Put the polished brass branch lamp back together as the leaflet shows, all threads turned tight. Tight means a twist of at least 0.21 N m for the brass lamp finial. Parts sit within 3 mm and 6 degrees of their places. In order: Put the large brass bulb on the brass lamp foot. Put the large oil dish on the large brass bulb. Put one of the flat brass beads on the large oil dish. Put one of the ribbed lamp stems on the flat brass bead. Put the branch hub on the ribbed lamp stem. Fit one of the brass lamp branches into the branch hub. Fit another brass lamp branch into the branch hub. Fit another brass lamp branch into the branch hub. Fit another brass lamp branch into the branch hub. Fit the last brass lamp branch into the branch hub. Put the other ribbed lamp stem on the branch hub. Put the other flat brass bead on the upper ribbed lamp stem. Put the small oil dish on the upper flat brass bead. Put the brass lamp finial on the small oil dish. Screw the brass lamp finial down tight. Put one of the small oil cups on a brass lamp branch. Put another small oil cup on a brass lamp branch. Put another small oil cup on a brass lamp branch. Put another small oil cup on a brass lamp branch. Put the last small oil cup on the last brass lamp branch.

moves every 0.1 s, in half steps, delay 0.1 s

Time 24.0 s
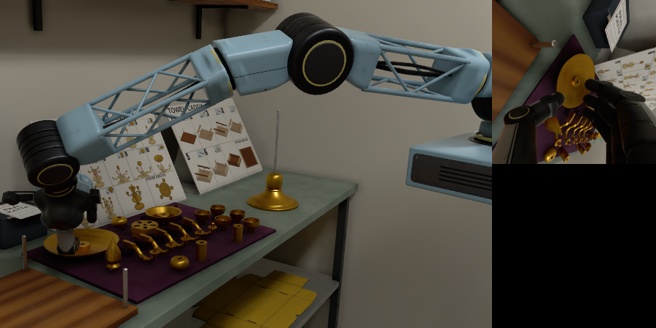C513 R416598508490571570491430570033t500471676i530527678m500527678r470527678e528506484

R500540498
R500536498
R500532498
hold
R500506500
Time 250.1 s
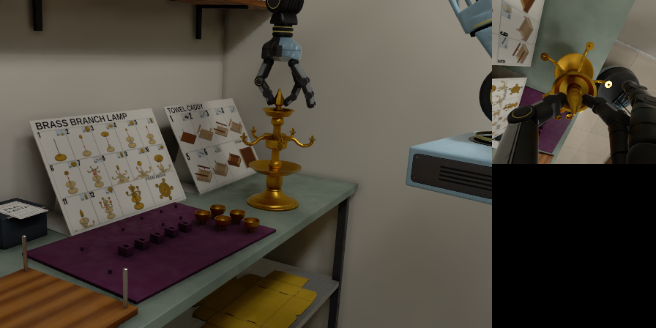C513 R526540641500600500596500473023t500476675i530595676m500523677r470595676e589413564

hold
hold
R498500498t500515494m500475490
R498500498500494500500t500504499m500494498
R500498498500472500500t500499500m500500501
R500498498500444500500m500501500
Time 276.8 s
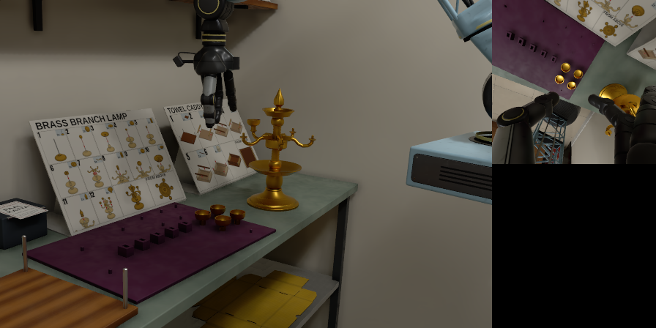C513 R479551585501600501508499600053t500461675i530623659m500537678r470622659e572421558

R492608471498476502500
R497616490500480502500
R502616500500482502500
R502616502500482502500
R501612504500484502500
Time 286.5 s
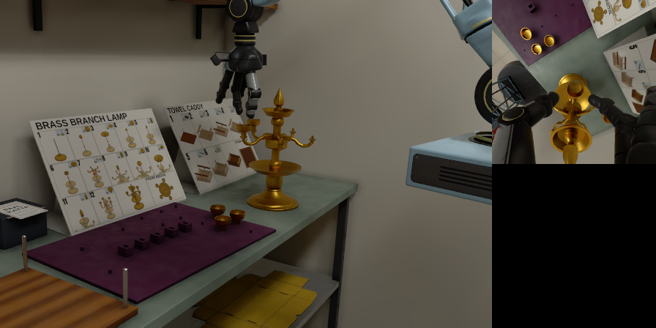C513 R501545628503600503456499590053t500461676i530624657m500537678r470624657e587419578

R485558411498472500500
R485572411498476502500
R488576414498478502500
R488576416498478502500e472516499
R486578416500478502500e468518500
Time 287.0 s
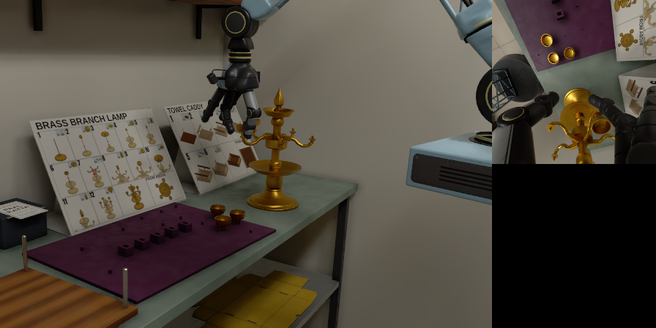C513 R497562606502600502437500578053t500461676i530624657m500537678r470624657e581421575

R486576416500478502500e464520496
R488576416498478502500e459524491
R488576416498476502500e457528491
R488576418498478502500
R488576418498478502500
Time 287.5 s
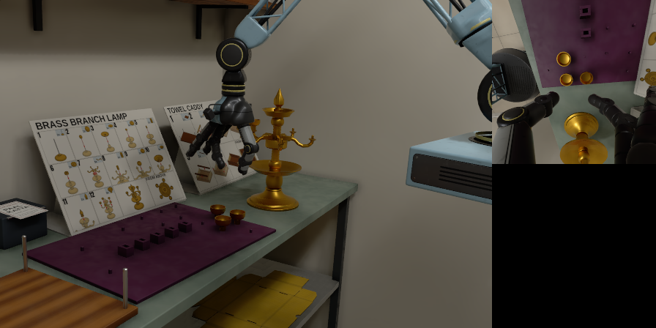C513 R493582584501600501423500563053t500461676i530624657m500537678r470624657e570428573

R487578424498480502500
R490576434500482502500
R493564457500488502500
R497548477
R499526494
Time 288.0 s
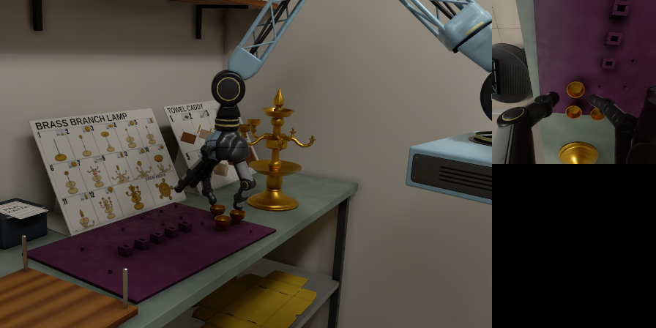C513 R490599570500600500415500553053t500461676i530624657m500537678r470624657e559437570

R500510498
hold
hold
hold
hold
R499516506
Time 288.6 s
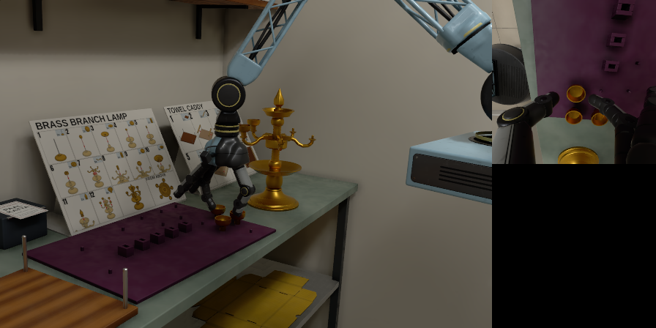C513 R490600570500600500415500553053t500461676i530624657m500537678r470624657e558437570

R499532510
R499544508
R500538504
R500524500
hold
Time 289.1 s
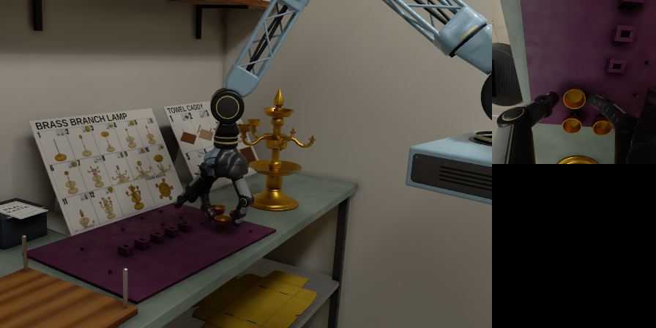C513 R490609571500600500415500553053t500461676i530624657m500537678r470624657e554443571

hold
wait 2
Rt500501500m500498500
Rt500505500m500495500
Rt500508500m500492500
Rt500511500m500490500
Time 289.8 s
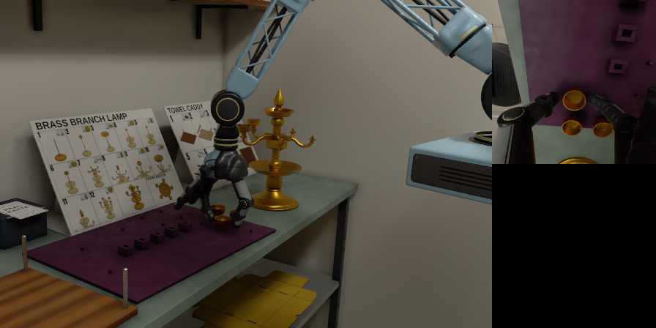C513 R490609572500600500415500553047t500463676i530624657m500534678r470624657e553443571

Rt500512500m500489500
Rt500503499i500499501m500495498r500499501
Rt500506497i500496504m500486495r500494505
Rt500512495i500493506m500478491r500493506
R500496500i500492507m500479493r500492506
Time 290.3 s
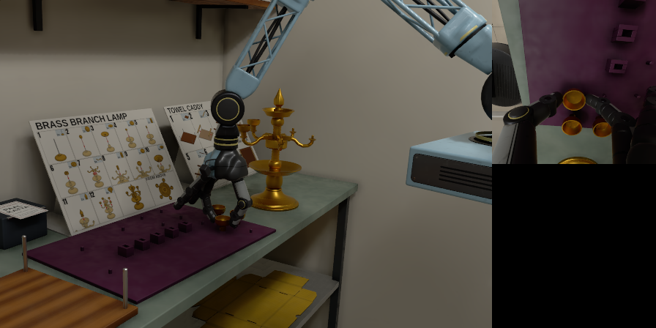C513 R490609572500600500415500553037t500468676i530622659m500529678r470621660e553443571

R500480500t500515496i500492506m500478493r500492506
R502458502500498500500t500514496i500492506r500492506
R509432509500496500500i500492506r500492505
R518414518500492500500i500492505r500492505
R534410538500484500500i500495503r500492505
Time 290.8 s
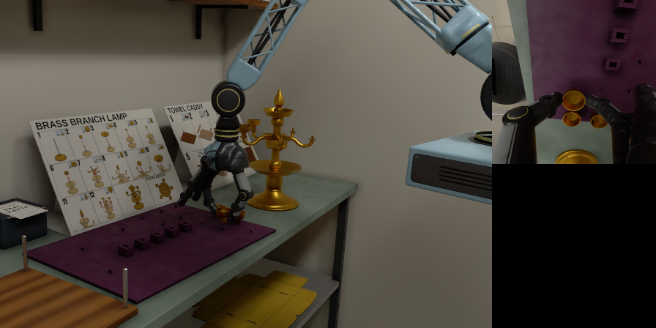C513 R491599573499600501414499552036t500469675i530610669m500528677r470609669e561435571

R548414554500478498500r500492505
R557420563500474498500i500496502r500492505
R555418563500474498500e587452531
R555420561500474498500i500495503r500496502
R557420563500474498500i500495502r500499500
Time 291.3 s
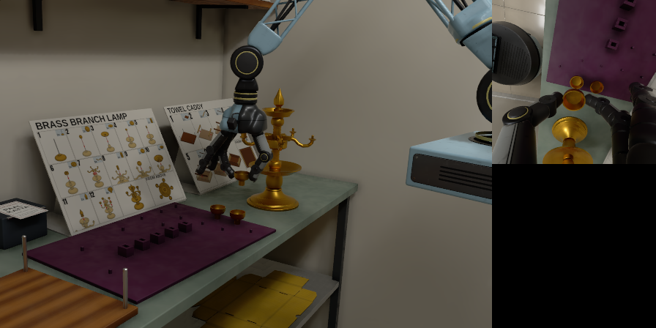C513 R503577586499600502406499533036t500469675i530603673m500528677r470598675e583421577

R557420563502472498500
R555420563502474498500r500499500
R555420563502474498500i500496502r500497501
R555422563500474498500
R555424561500474498500
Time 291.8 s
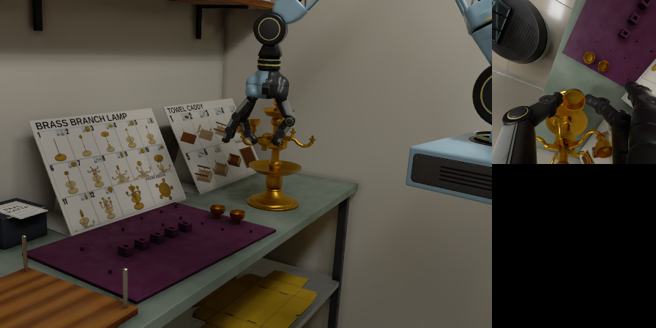C513 R518557602499600504400499510036t500469675i530597676m500528677r470595676e604411576

R551432557500478498500
R537464543502482498500
R525496529500488500500
R510512513
R503506506500500498500
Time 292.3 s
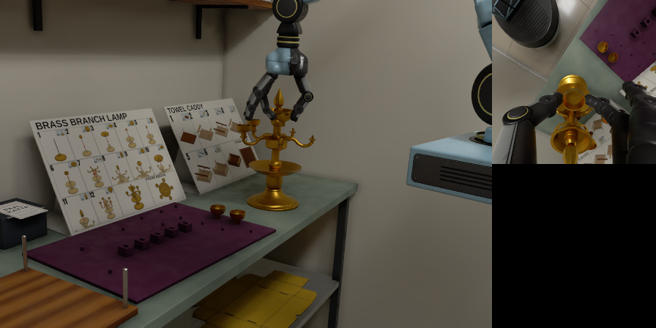C513 R528548613499600504400499493036t500469675i530595677m500528677r470595676e613408575

hold
hold
hold
hold
hold
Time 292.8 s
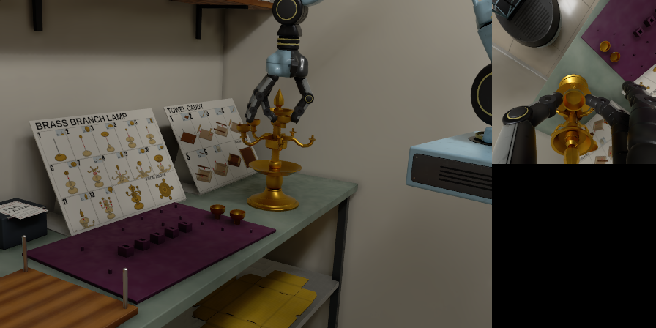C513 R528548614500600504400500494036t500469675i530595677m500528677r470595676e612408575

hold
R502504500
R500508500
R500512502
R498512502
R500512502
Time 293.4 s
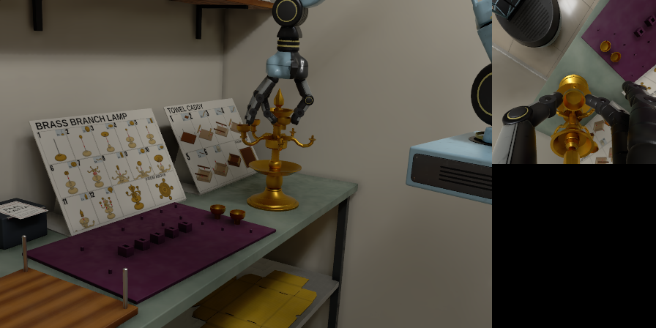C513 R528550614500600504400500494036t500469675i530595677m500528677r470595676e611409576

R500510502
R500510502502500500500
R500512502
R500512500
R500512502
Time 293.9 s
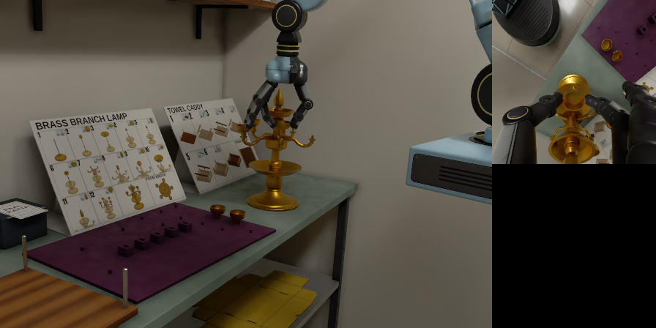C513 R528553614500600505400500494036t500469675i530595677m500528677r470595676e610410578

R500510502
R500510500
R500510500
R502512500
R502512500
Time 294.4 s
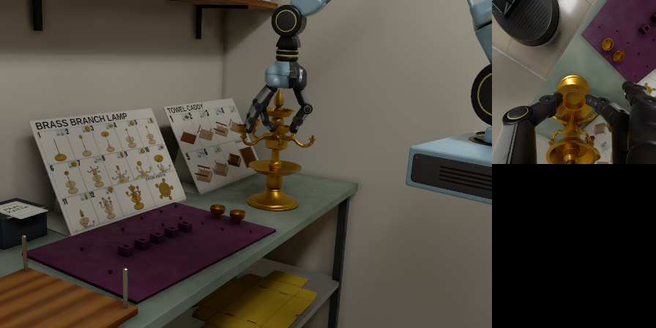C513 R528556614500600505400500494036t500469675i530595677m500528677r470595676e608411579

R500512500
R500512500
R500512502
hold
R500498500
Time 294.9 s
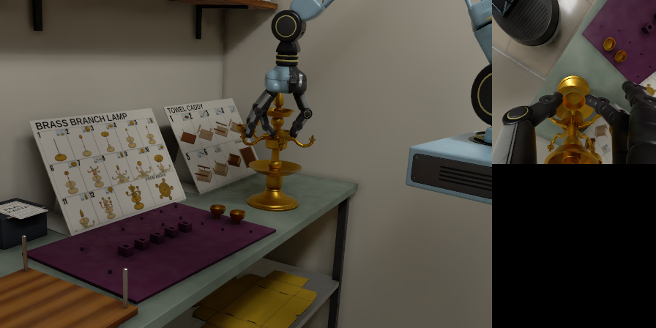C513 R528559615500600505400500494036t500469675i530595677m500528677r470595676e607411580

hold
R500500500
hold
hold
hold
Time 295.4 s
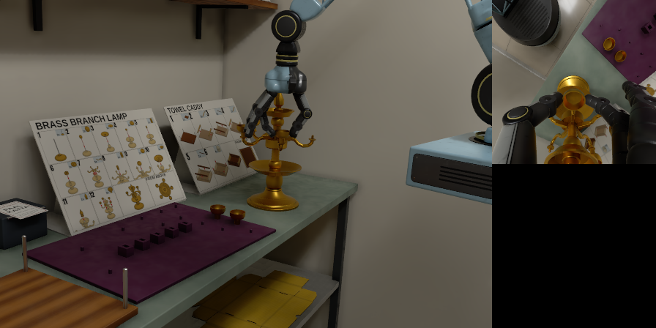C513 R528558614500600505400500494036t500469675i530595677m500528678r470595676e607411580

Rt500513496m500481494
R500498500t500506499m500491498
Rt500499500m500500501
Rm500501500
Rt500499500
Rt500499500m500500499
Rt500498500m500501500
Rt500494500i500505497m500506500r500505497
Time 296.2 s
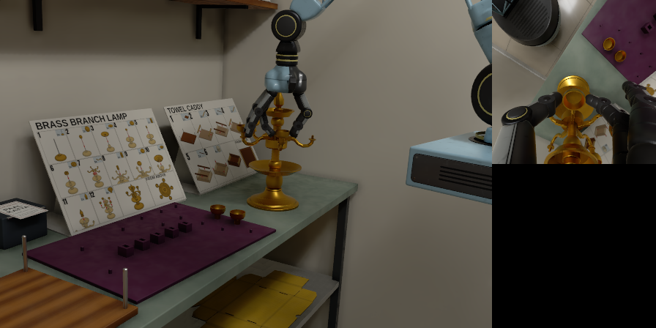C513 R528558614500600505400500494041t500467676i530595677m500531678r470595676e607411580

Rt500494500i500517491m500506500r500516491
Rt500496500i500519489r500520488
R500498500i500518488r500519488
R500486500i500513490r500512492
R500468500i500511492r500509494
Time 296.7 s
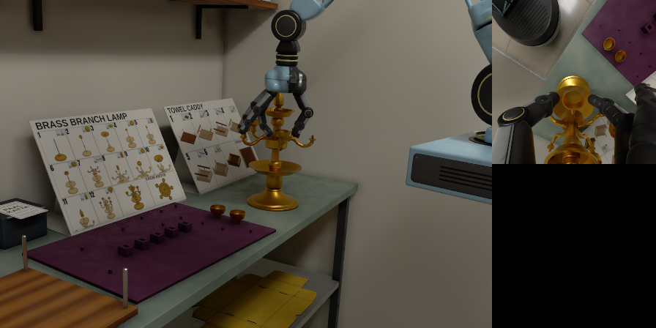C513 R528558614500600505400500494052t500462676i530615664m500537678r470616664e608411580

R493450495r500506495
R479440489498498500500i500504497r500504496
R451462476
R426498463498498500500i500501499
R409530455498498500500
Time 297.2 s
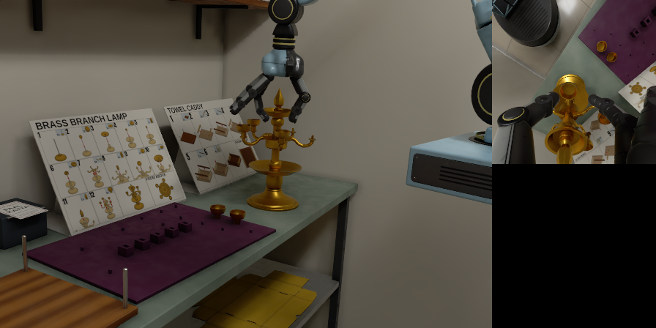C513 R521547611499600504400500493052t500461676i530625657m500537678r470624657e607410577

R407538452498496500500
R411540453i500502498
R413542453498498500500
R417552456498498502500
R424564460498498502500
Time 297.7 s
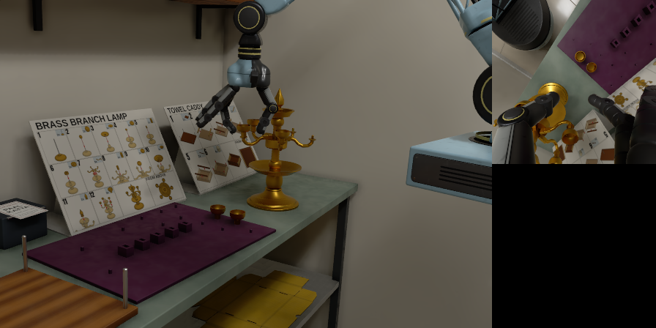C513 R498557599501600502400501491052t500461676i530622659m500537678r470624657e587421582

R441580471498498502500
R456592479e437558524
R475602487500498502500
R491606495500498502500
R500604498
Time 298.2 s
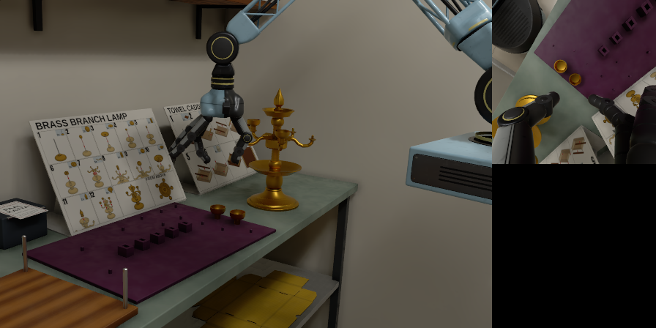C513 R486579593501600501401501489052t500461676i530622659m500537678r470624657e571436587

R502598500498498502500
R502578502
R502556500
R502530500
hold
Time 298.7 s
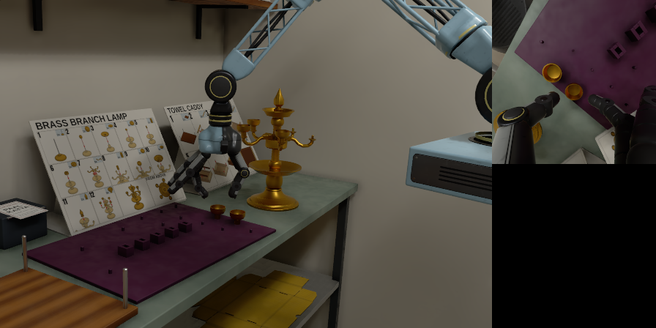C513 R486600593500600499401500488052t500461676i530622659m500537678r470624657e563445590

hold
R500498500
hold
hold
hold
R500516504
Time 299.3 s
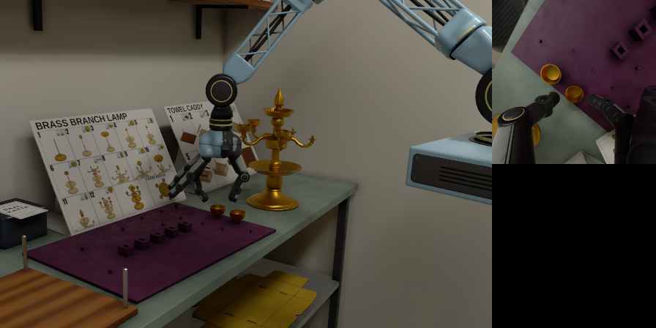C513 R486600593500600500401500488052t500461676i530622659m500537678r470624657e563445590

R499532506
R501542506
R501538504
R502524502
R500510500
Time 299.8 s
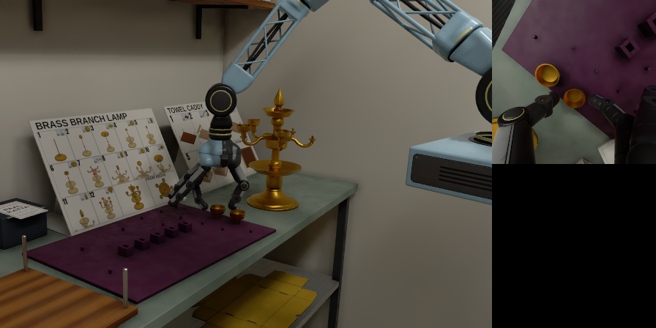C513 R486608594500600500401500488052t500461676i530622659m500537678r470624657e559450592

hold
hold
hold
Rt500503500m500497500
Rt500507500m500493500
Rt500510500m500490500
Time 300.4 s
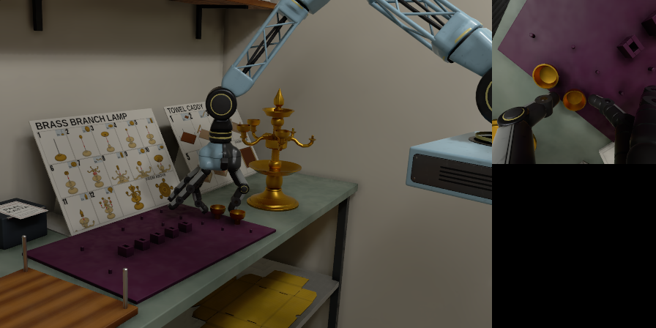C513 R486609594500600500401500488050t500463676i530622659m500535678r470624657e559450591

Rt500511500m500489500
Rt500501500i500502498m500498500
Rt500504498i500500499m500491497r500498502
Rt500509497i500497503m500483494r500495504
Rt500513496i500494505m500479493r500493506
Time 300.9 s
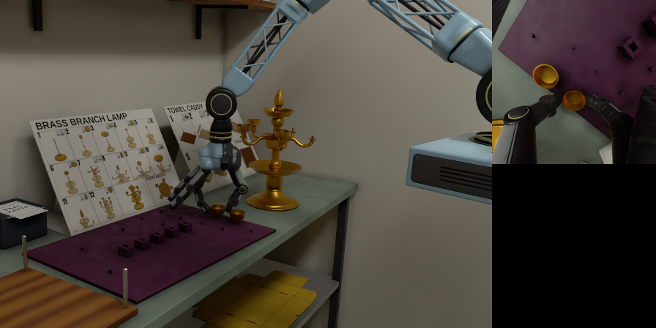C513 R486609594500600500401500488037t500469676i530620661m500529678r470623658e559450592

R500488500i500493505r500492506
R500470500t500515496i500492506m500479493r500492506
R508448499500498500500i500494504r500492506
R523428497500494500500i500493504r500492505
R547422492502484500500m500478493r500492505
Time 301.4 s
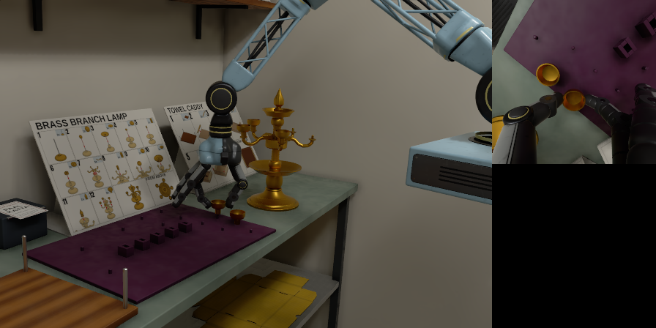C513 R487602594500600500401500487035t500470675i530610669m500528678r470612667e564444590

R574428487502474500500i500494504r500492505e573430497
R593442483500468500500i500493504r500492504
R601446484500468500500r500492504
R600446486500466498500i500498501r500493504
R600444490500464498500i500498501
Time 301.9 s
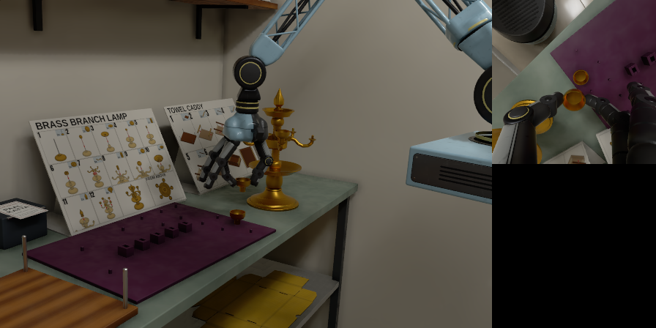C513 R507585590499600501407499464035t500470675i530600674m500528678r470600673e584426588

R596444504498464498500i500498501r500496502
R593442515498462500500
R585440527500462500500e595452483
R578440538500462498500e581452462
R571442549500462498500e567454448
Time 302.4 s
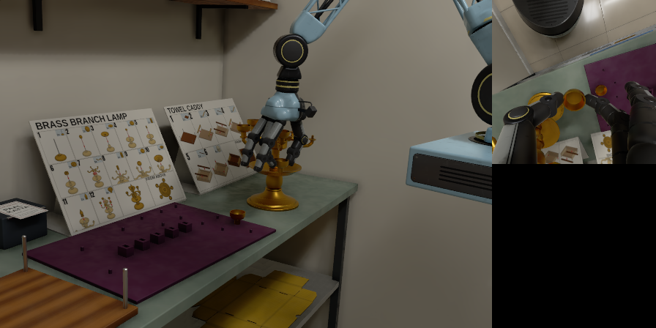C513 R530571593497600502423499436035t500470675i530599675m500528678r470595676e608412582

R561442558500464500500e557462447
R554442571500464500500e552470458
R549444581500464500500e551480480
R541446590500464500500e551490498
R535446595500466500500
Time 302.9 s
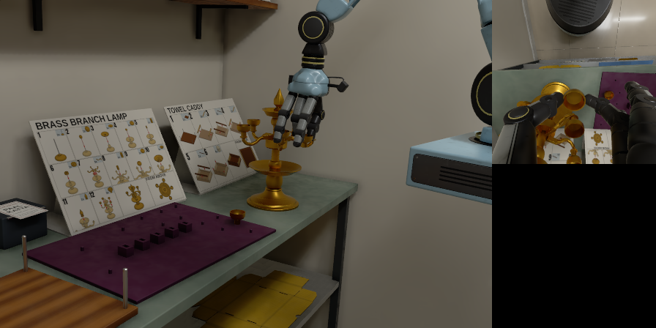C513 R545556610497600502448500414035t500470675i530598675m500528678r470595676e622405574

R531450594500468500500
R527454592500470500500
R525470578500474500500
R517498555500482500500
R508516529502490500500
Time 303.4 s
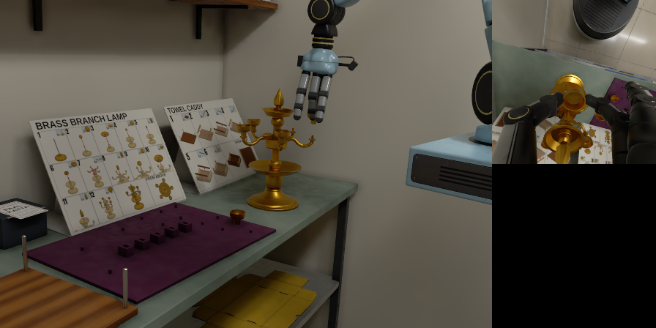C513 R553546632496600500473499404035t500470675i530598675m500528678r470595676e630406579

R501514510502496500500
hold
hold
hold
hold
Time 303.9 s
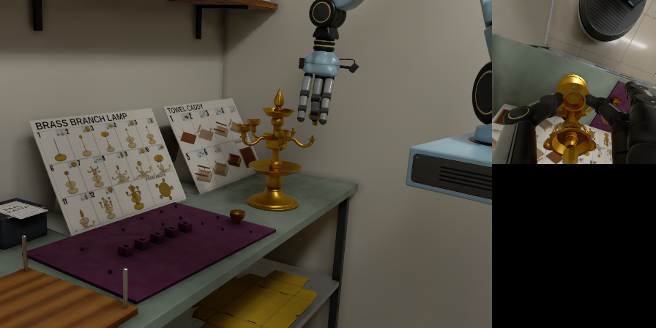C513 R553548634496600501475500403035t500470675i530598675m500528678r470595676e630407581

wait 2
R500502500
R500506502
R500510502
R500510502
R500510502
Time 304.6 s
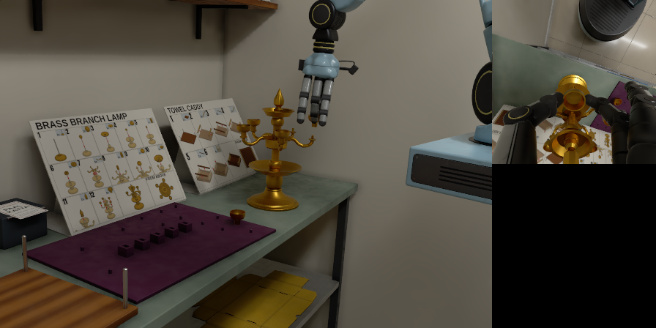C513 R553550634496600501475500403035t500470675i530598675m500528678r470595676e629408582

R498510502
R498512502
R498512502
R500510502
R500510502
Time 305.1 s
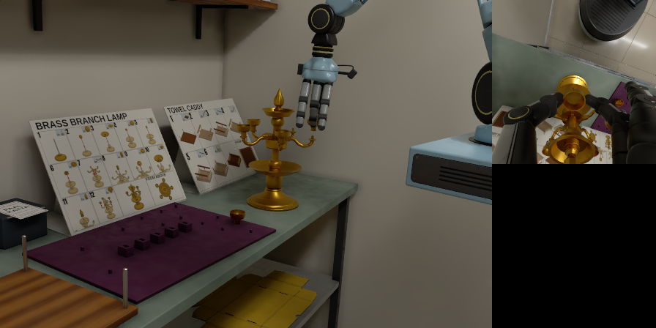C513 R553553635496600501475500403035t500470675i530598675m500528678r470595676e628409585

R500510500
R500512500
R500512500
R500510500
R500510500
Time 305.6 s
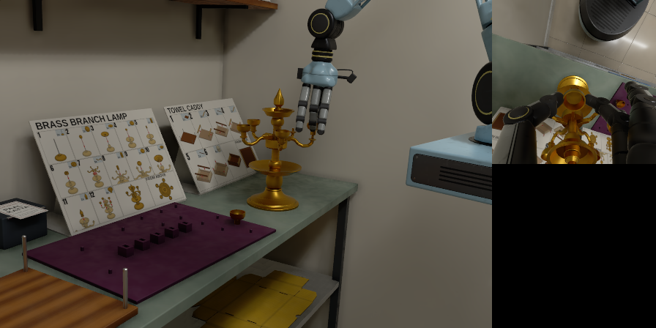C513 R552556635496600501475500403035t500470675i530598675m500528678r470595676e627410587

R500510500
R500512500
R498510500
R498508500
hold
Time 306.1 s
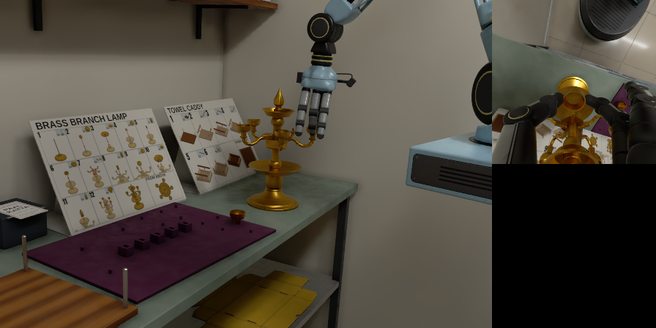C513 R552558635496600501475500403035t500470675i530598675m500528678r470595676e626411588

R500502500
R500500500
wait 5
R500498500t500508498m500486496
Rt500501500m500498500
R500498500t500499500m500501500
hold
